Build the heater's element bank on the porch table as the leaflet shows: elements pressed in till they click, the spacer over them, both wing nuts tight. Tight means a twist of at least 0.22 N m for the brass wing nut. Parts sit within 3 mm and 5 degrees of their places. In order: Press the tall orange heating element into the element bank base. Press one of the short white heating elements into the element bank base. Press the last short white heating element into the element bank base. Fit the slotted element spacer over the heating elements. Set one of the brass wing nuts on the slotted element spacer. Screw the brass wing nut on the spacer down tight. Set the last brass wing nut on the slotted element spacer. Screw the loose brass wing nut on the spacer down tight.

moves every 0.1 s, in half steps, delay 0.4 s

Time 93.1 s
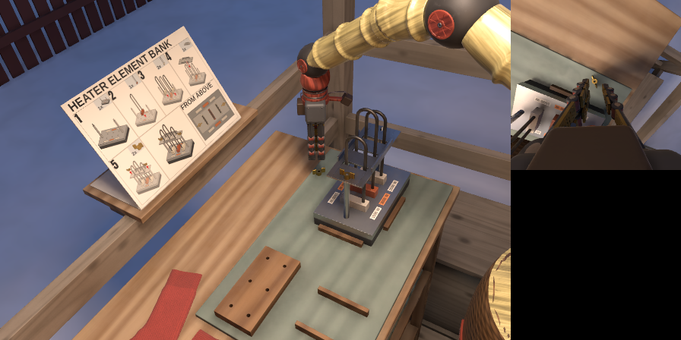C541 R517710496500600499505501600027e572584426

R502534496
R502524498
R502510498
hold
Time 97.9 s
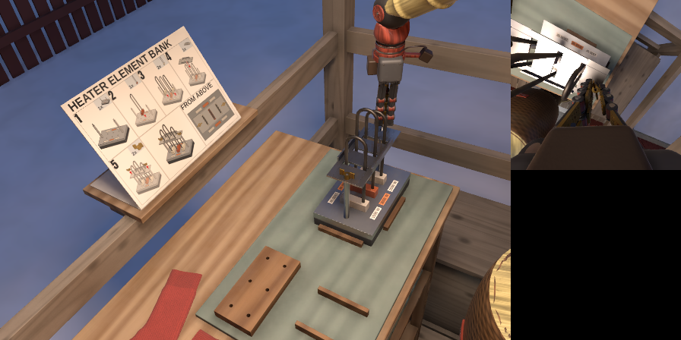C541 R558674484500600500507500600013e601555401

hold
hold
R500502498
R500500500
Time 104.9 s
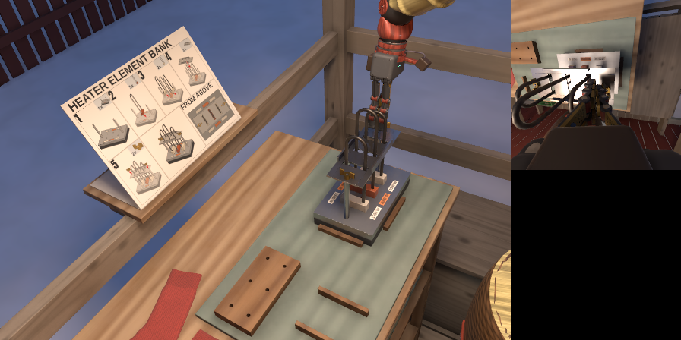C541 R552676483486597478553526581000e599561412

R538498509
R544494489
R549496474
R551498466
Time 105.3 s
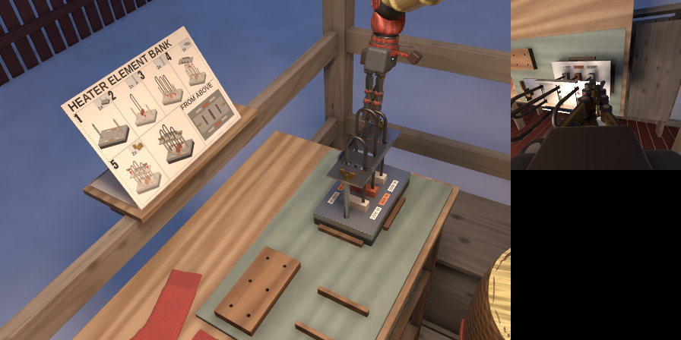C541 R554678493486597478553526580000e599564419

R547496464
R533496463
R513498462
R493494460
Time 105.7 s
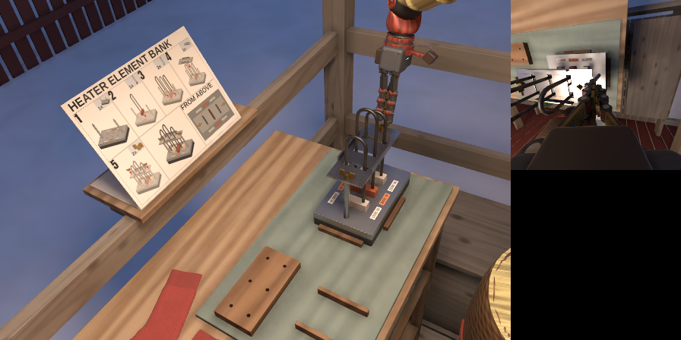C541 R563678489485597479553526581000e604561415

R475488463
R457486471
R445488484
R442492506
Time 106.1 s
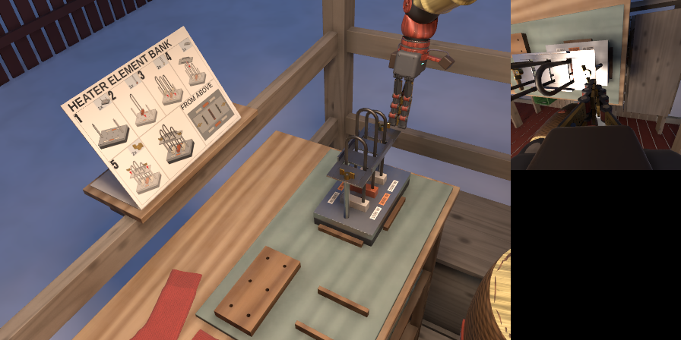C541 R567678482485597479554526580000e606558409

R447496528
R465500543
R480502553
R500506550
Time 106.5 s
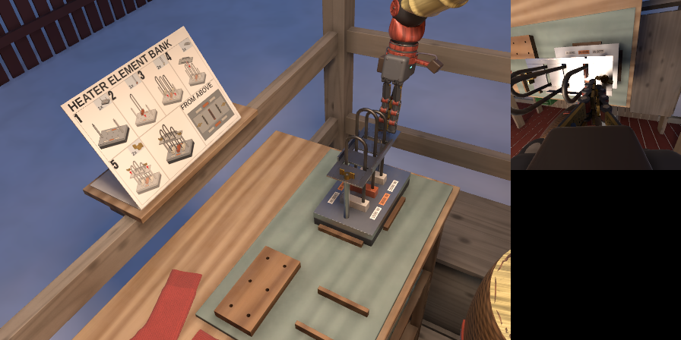C541 R557676479486597479553525581000e602558408

R515510542
R531504525
R540498509
R544494489
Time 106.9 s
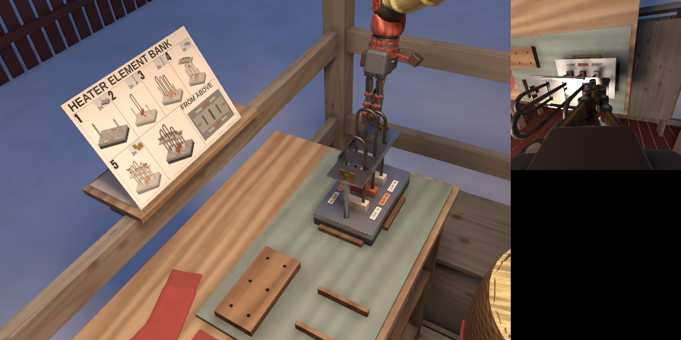C541 R551677489486597478553526580000e598563417

R549496472
R551496464
R547496466
R527498479
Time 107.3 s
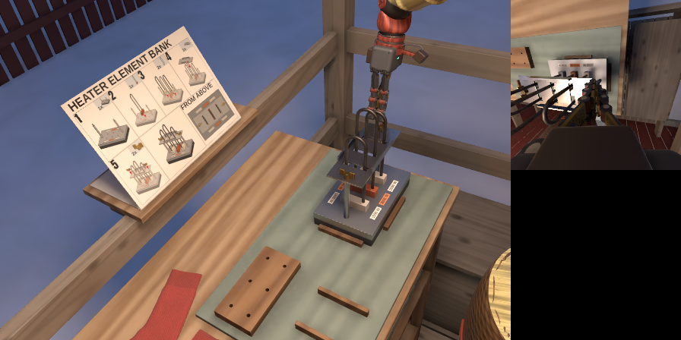C541 R558678492485597479553526580000e601563418

R510500492
hold
hold
R503494482
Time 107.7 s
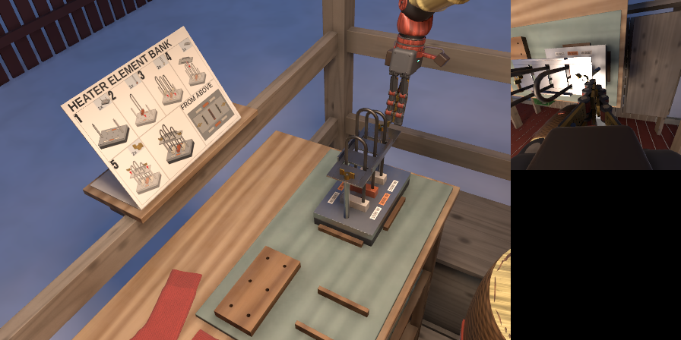C541 R567678486485597479553526581000e605560413

R505494466
R495490458
R477486459
R457488471
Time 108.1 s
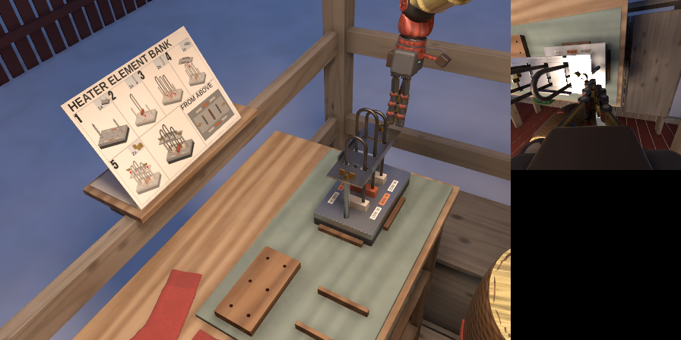C541 R567678486486597479553526581000e605560412

R445490486
R442494508
R447496526
R463500541
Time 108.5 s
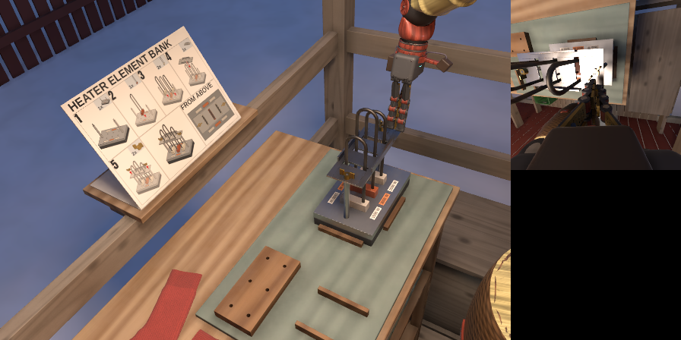C541 R563677479486597479554525581000e605557407

R480502553
R502506550
R517508543
R529504525
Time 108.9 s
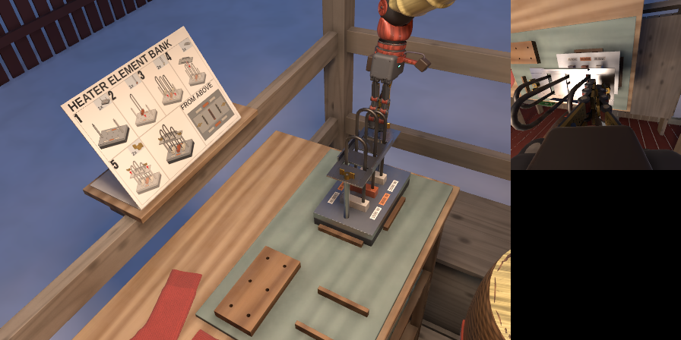C541 R552676483486597478553526581000e599561412

R538500509
R544496489
R549496474
R551496464
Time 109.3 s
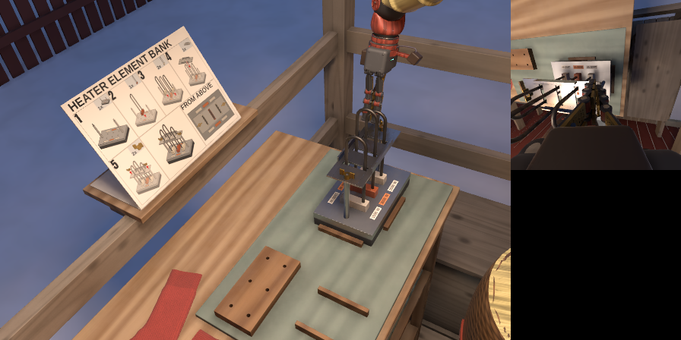C541 R554679493486597478553526580000e599565419

R547496464
R531496465
R513498464
R493492460
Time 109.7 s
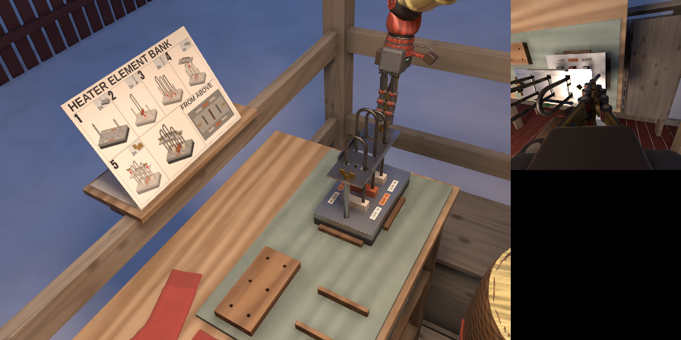C541 R563678489485597479553526581000e604561415

R477488461
R457486471
R445488484
R442494506
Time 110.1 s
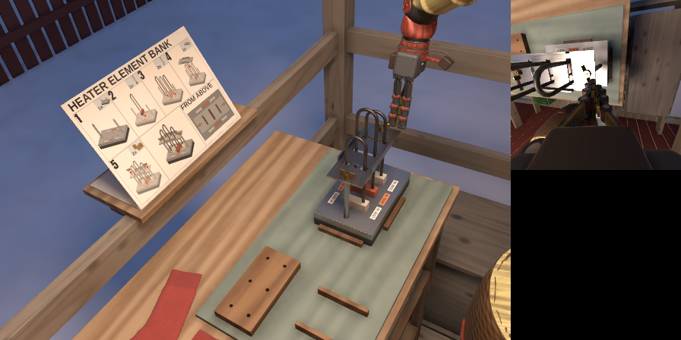C541 R567678482485597479554526580000e606558409

R447496526
R463500543
R480502553
R502508550
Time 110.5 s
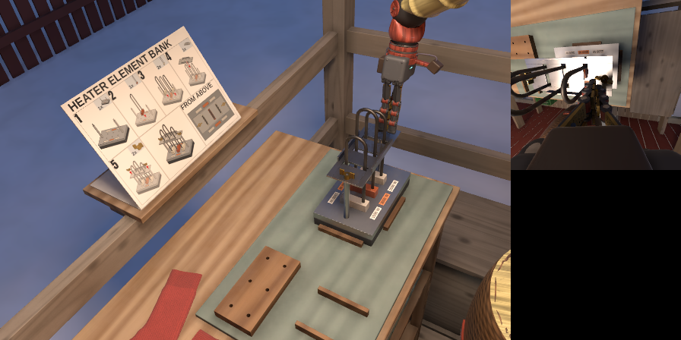C541 R557677479486597479553525581000e602558409

R517508541
R529502525
R534496513
R524482501
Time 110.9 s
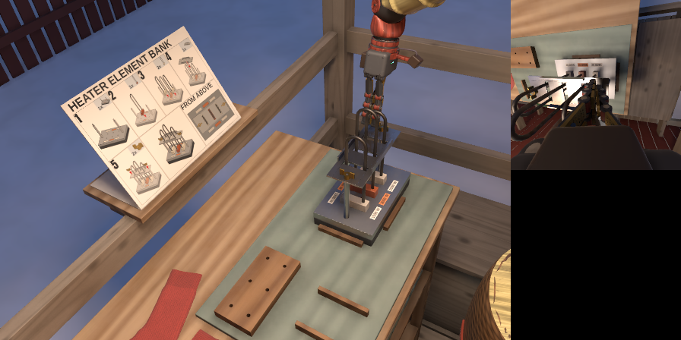C541 R551678489486597478553526580000e598563417

R512474498
R502478496
hold
hold
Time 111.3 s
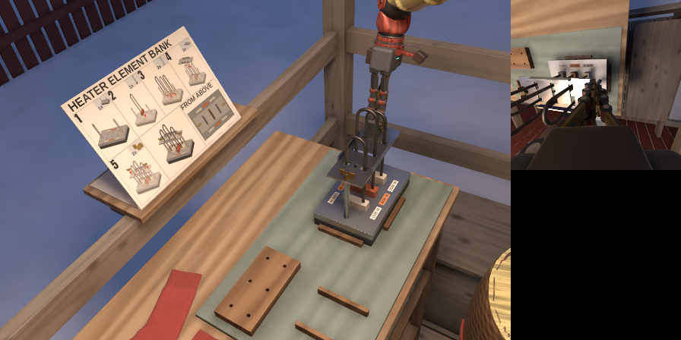C541 R557678493485597478553526580000e600564419

hold
R502494494504488502525
R504492490508474502500
R504492488510466502500
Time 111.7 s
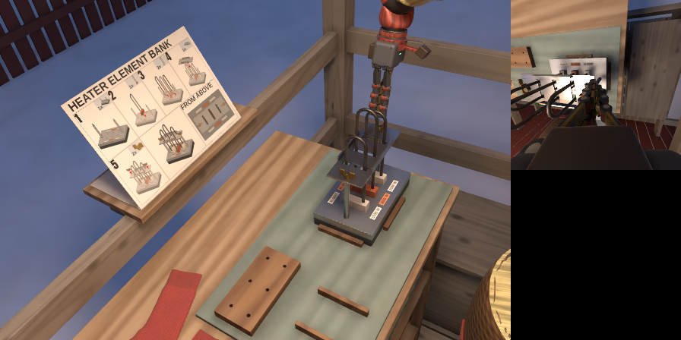C541 R557675493486597479553526581000e600563418

R502494488512464504500
R502494488512462504500
R502494486510462502500
R502492488510462502500
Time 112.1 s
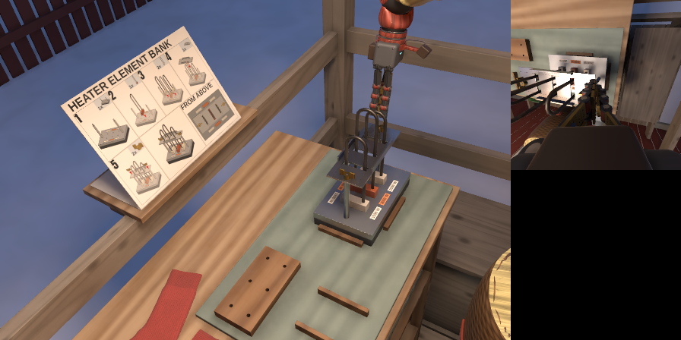C541 R557675492488597481540523589000e600562416

R502492490510462502500
R504494488510462500500
R504494486510464500500
R502492488510464500500
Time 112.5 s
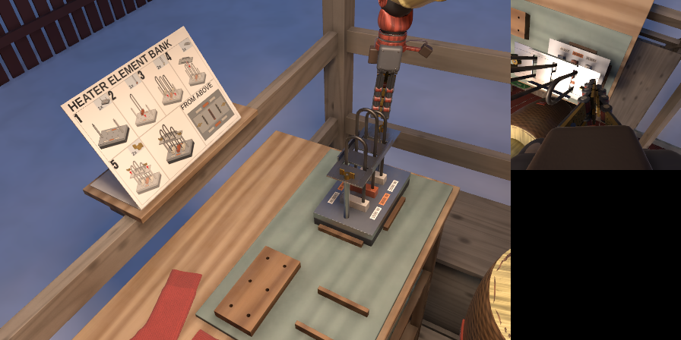C541 R557674490490598485514516598002e601560412

R502492488510462500500
R502494488508462500500
R504494488508462498500
R502494488508462498500
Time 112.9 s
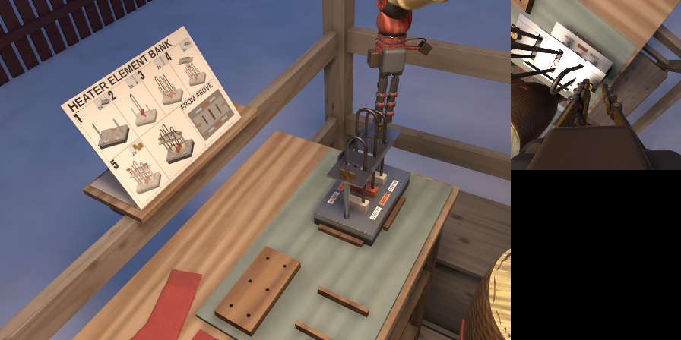C541 R558674488493599490487509599025e601558408

R502492488508462498500
R502492486508464498500
R502494488508464498500
R504494490506468498500
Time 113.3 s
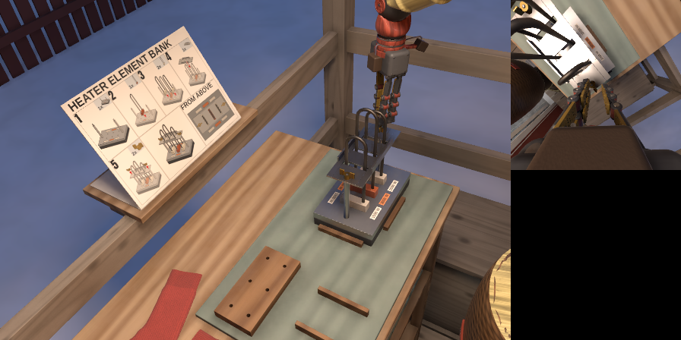C541 R558673486496600494460504592025e601557405

R504496490504474498500
R502508492504484498500
R500522494502492498500
R500528496500496500500
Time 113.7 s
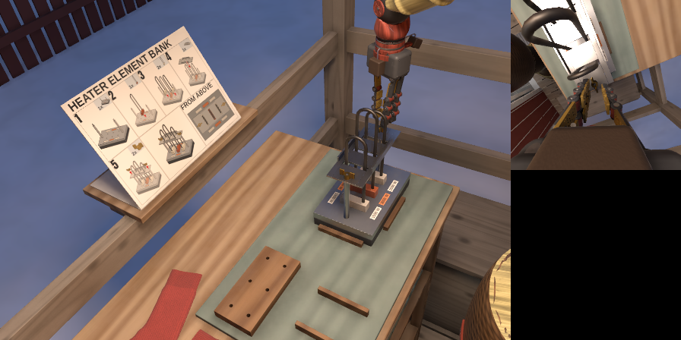C541 R558672484499600499438500579025e601555401

R500524500
R502514498
hold
R502496496
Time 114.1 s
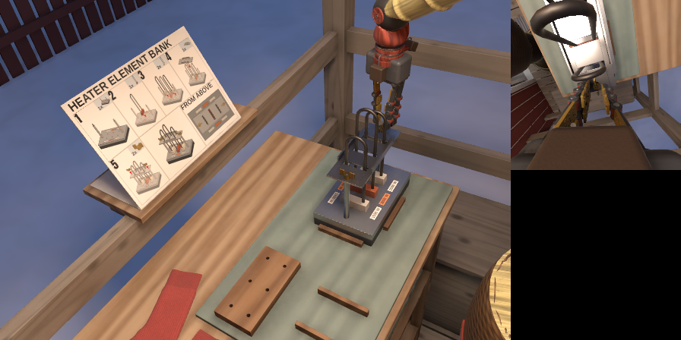C541 R558677484500600500432500573025e600556402

hold
R502496498502500500475
hold
R502496496500500500500
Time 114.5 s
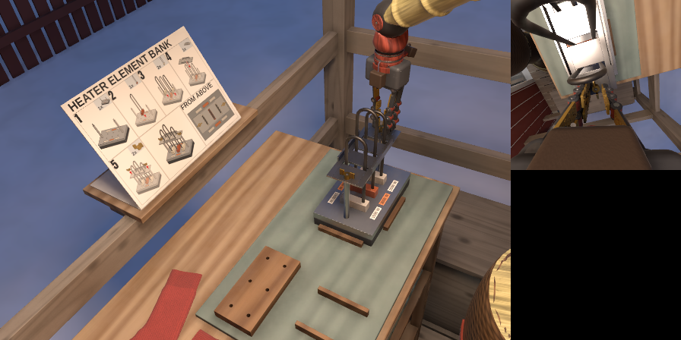C541 R558679484500600500432500573025e600557403

hold
hold
hold
hold
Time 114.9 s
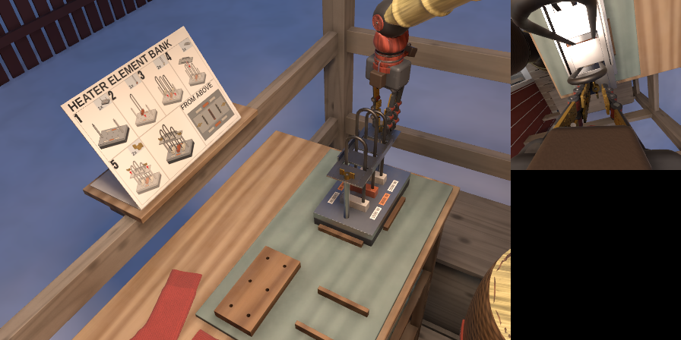C541 R558679484500600500432500573024e600557402

hold
hold
hold
hold
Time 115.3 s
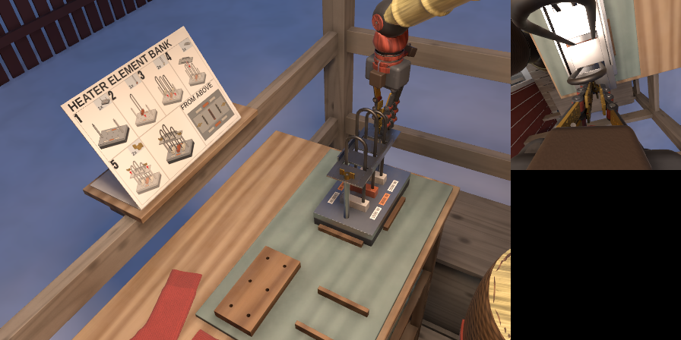C541 R558679484500600500432500573014e600557402

hold
R502496496500546500500
R502496496498590500500
R502496496498612500500
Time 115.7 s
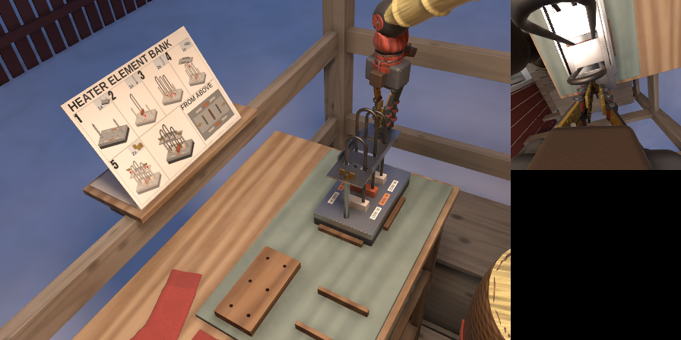C541 R558679484500600500432500573013e600557402

R502496496498612500500
R502496496498612500500
R500496496498614502500
R500498496498614502500
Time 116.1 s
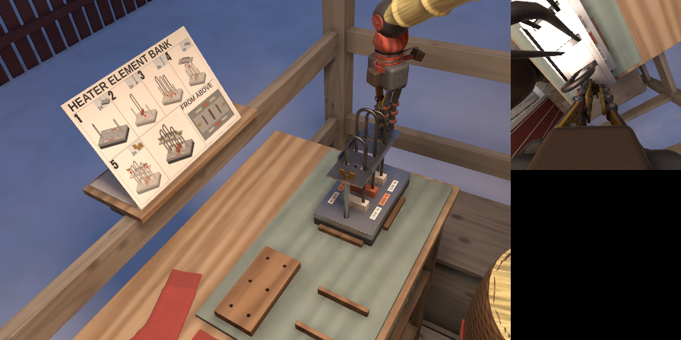C541 R558679484500600500476500597013e600557402

R500498496498606502500
R500498496500568500500
R500498496500528500500
hold
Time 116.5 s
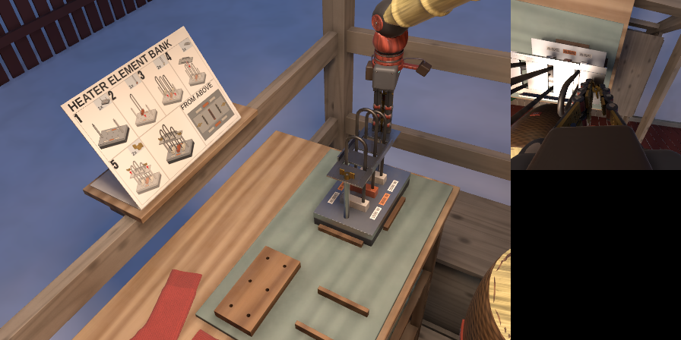C541 R558679484500600500554500584013e600557402

hold
R500496496500504502514
hold
hold
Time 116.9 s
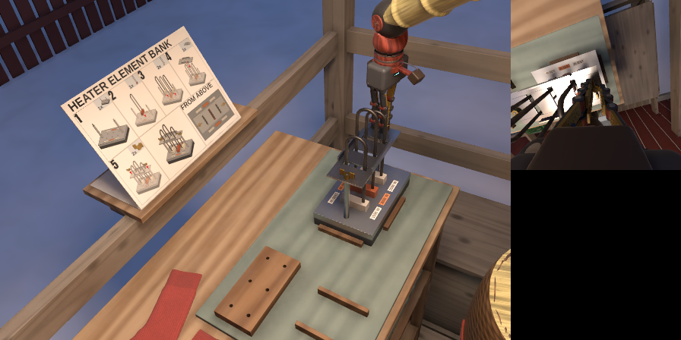C541 R558679484500600500576499566013e600557402

hold
hold
R504496498
hold
hold
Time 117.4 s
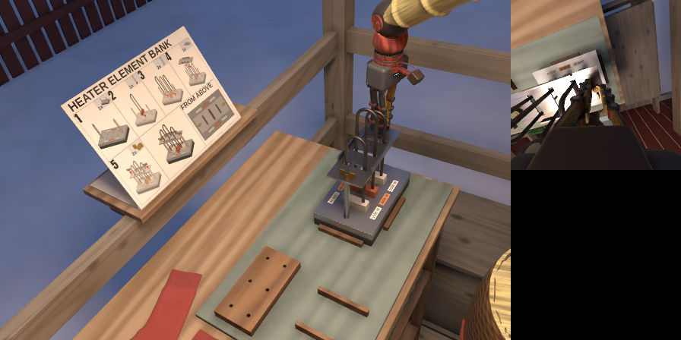C541 R557679483500600500576500564025e600557402

hold
R504470496
R514444492502500504500
R541434477510500514500
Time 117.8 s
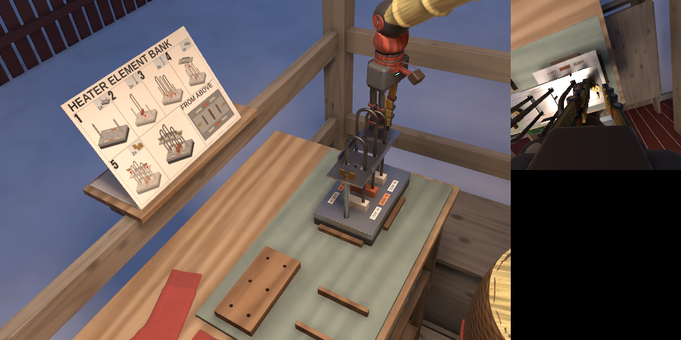C541 R558679484500600500577500564027e600556402

R569444460517500525500
R586450451521500531500
R586456451521500531500
R575466457517500525500
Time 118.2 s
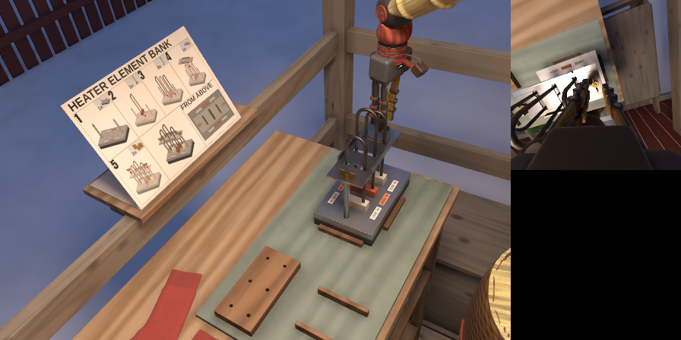C541 R561671482496600503577501564027e605552395

R559474468515500522500
R541482479510500514500
R530486485506500508500
R516490491502500504500
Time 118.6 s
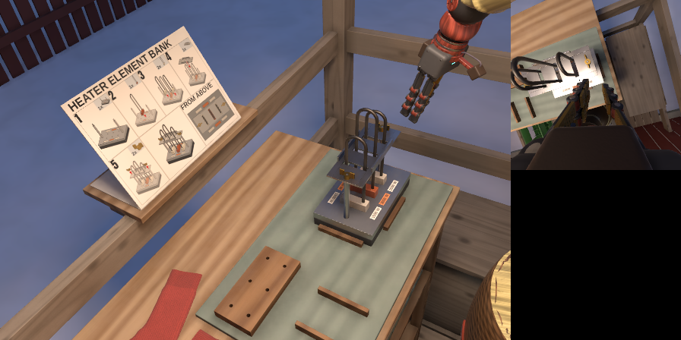C541 R578662472474595518575509565027e619547371

hold
hold
R502498498
hold
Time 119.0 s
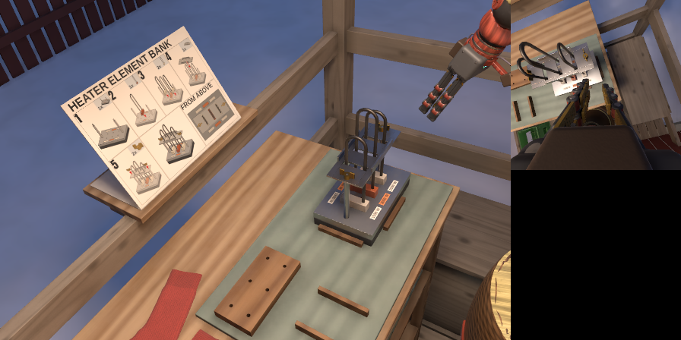C541 R584659469466591523575511566027e622547362

hold
hold
hold
hold
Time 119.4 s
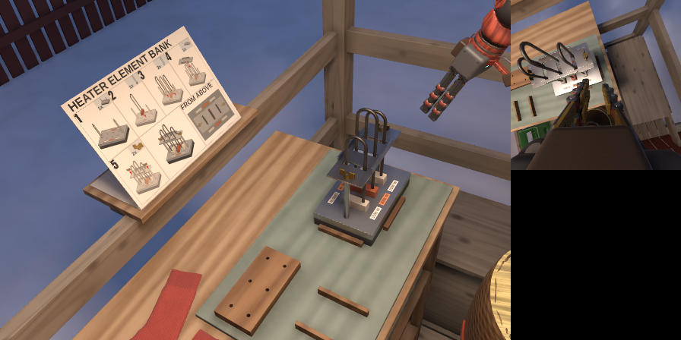C541 R584659469466591523575511565027e622547362

hold
hold
hold
hold
